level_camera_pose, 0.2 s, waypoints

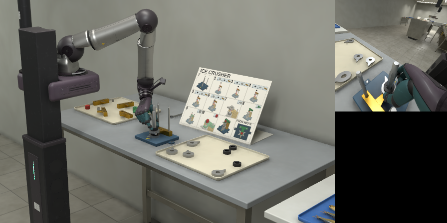R -62 748 2176, 40 89 -21, -45 -1 -89, 23, tips 16 21 124, 15 73 125, 7 44 65, -10 42 58, -22 41 52. Base. Camera 813, 0 30 95, 100 0 0
R485687794540589479455499411023t500500500i500500500m500500500r500500500l500500500 B500500500

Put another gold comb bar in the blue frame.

R485678794540589478455499411029t499496500i500503500m500499506r500500504l501498504
